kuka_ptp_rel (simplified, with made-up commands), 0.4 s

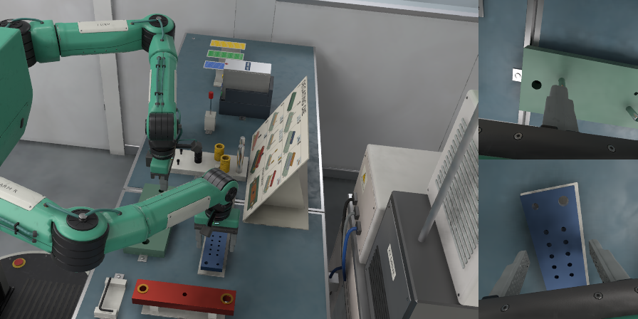R joints 82 18 -97 70 -95 79 -37, 697 -85 37, 1 -1 -100, -100 0 -1, 77. L joints 90 28 -103 107 85 -78 80, 526 71 82, 0 1 -100, 1 -100 -1, 0. Torso joints 640. Base. Camera 766 -978 1070, -2 77 -63, 99 9 7

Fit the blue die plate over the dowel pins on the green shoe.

R: PTP_REL {A1 -0.19, A2 -0.28, A3 -0.25, A4 -0.38, A5 -0.20, A6 0.03, A7 -0.01}
R: GRIP(39.0)
L: PTP_REL {A1 2.01, A2 9.14, A3 0.48, A4 3.48, A5 1.43, A6 -1.16, A7 -6.02}
L: GRIP(11.2)
SET_torso({t1 -2.1})
